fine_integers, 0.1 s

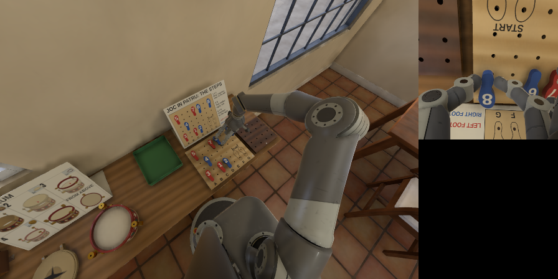R 365 519 879, -2 0 -100, -100 -4 2, 18, tips 0 -23 176, 30 110 169, 0 18 178, -30 110 168. Base. Head 56 62. Camera -25 211 1686, 26 38 -89, 83 -56 0
36466,51906,87897,22603,-21609,-215,1778,0,-2270,17587,3034,10968,16858,0,1838,17794,-3034,10968,16844,0,0,0,9781,10903

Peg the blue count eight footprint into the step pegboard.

35613,52632,86774,22623,-21619,-276,220,0,-1972,17489,3034,10976,16851,0,1369,17622,-3034,11021,16825,2,0,-4,9758,10892
